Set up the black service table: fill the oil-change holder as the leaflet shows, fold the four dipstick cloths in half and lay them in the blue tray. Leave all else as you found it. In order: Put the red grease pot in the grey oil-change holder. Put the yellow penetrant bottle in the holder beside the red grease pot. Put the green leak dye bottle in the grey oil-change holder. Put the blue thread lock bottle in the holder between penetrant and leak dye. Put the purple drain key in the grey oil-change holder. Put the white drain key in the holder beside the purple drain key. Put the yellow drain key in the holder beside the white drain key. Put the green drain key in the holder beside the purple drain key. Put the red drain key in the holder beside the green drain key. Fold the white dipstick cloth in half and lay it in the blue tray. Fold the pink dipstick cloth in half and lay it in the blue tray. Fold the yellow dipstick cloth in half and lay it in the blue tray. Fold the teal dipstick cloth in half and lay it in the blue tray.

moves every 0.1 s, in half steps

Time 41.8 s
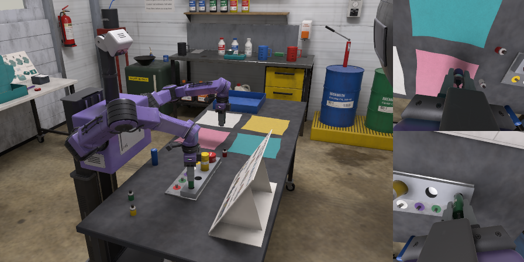C523 R492682547500600499498499400024e440588493 L534672671500600500464500407023e461636708

R498512499
R498512499
R498514499
R500514500
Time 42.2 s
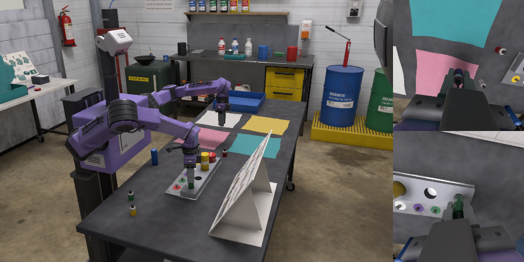C523 R492684547500600499498499400024e441589494 L534672671500600500464500407023e461636708

R500516500
R500516500
R500516500
R498514499
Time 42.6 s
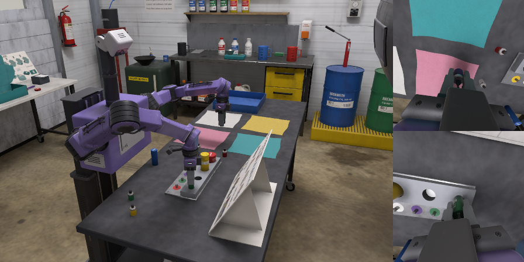C523 R492687547500600499498499400024e442590494 L534672671500600500464500407023e461636708

R500512500
R500512500
R500510500
R500510500
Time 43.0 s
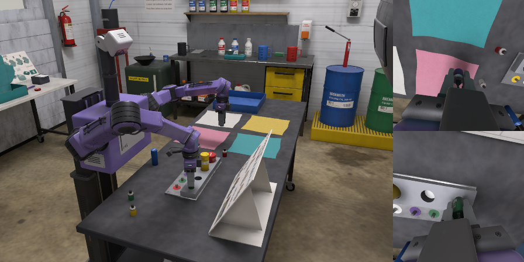C523 R492689547500600500498500400024e443591494 L534672671500600500464500407023e461636708

hold
R498506499e503508495
R500500500
Re500498500
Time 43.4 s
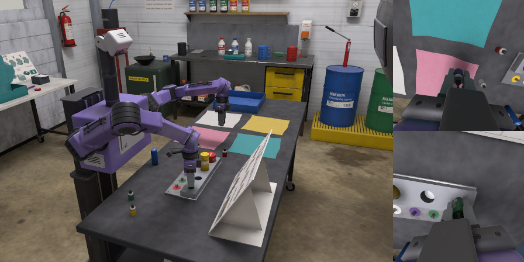C523 R492690547500600499498499400024e443591494 L534672671500600500464500407023e461636708

hold
hold
R498500499
hold
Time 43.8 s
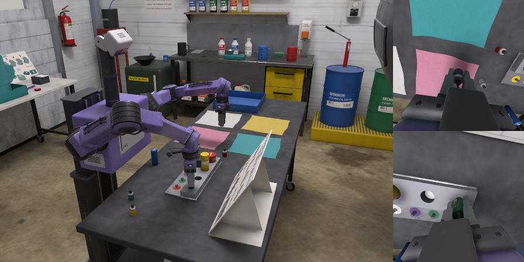C523 R492690547500600500498500400024e443591494 L534672671500600500464500407023e461636708

R499500497500500500518
hold
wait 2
R500498500
R500490500
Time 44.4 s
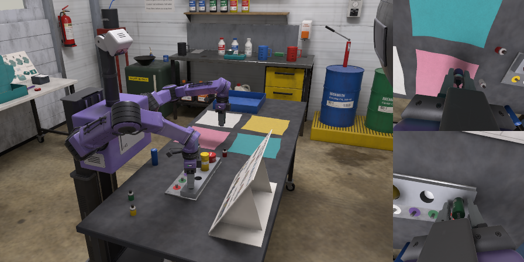C523 R492690546500600499498499400042e443591494 L534672671500600500464500407023e461636708

R499480502
R498460504
R496442507500498500500
R493434517500496500500
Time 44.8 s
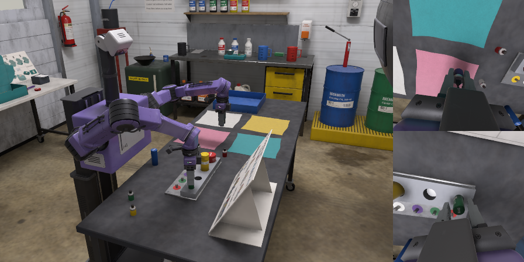C523 R492685547500600500498500400042e441588494 L534672671500600500464500407023e461636708

R492438529500492500503e483476507
R487452547500488500500e495484518
R484464566500484500500e505488530
R477478583500480500500e515490544
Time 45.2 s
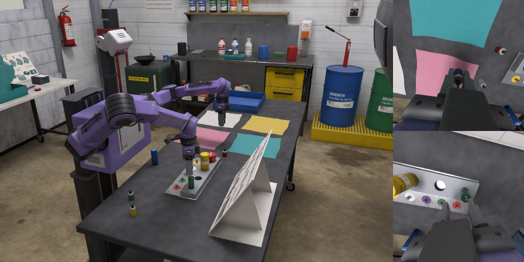C523 R490676553500600500504500400045e439585497 L534672670500600500464500407023e461636708

R473488596500478500503e520494553
R471494604500476500500e525496560
R470496606500476500500e525500565
R471496609502476501500e526502567
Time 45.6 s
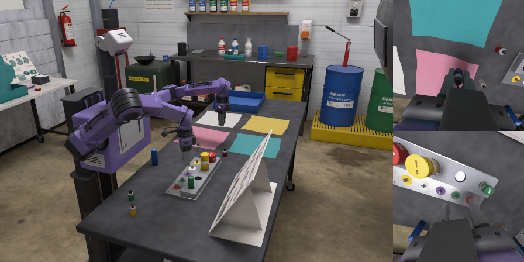C523 R486674567500600499515499401048e443584506 L534672671500600500464500407023e461636708

R469498608502474501504e522506570
R470498610503474499500e521508572
R469498608501474498500e520510574
R473496601501478498500
